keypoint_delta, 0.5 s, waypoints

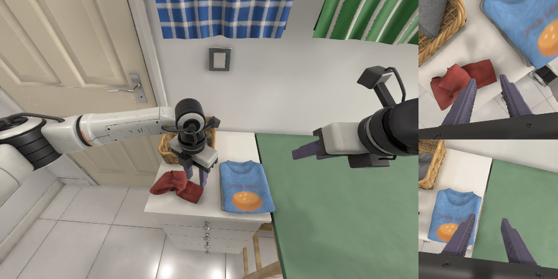R 254 302 250, 0 87 50, 100 0 0, 51. L -43 457 270, -1 100 0, 83 0 -56, 46. Base. Head 0 45. Camera 1344, 0 71 71, 100 0 0

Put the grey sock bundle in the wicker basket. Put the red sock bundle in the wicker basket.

L506589493488502519495497491 B500500500 E499499
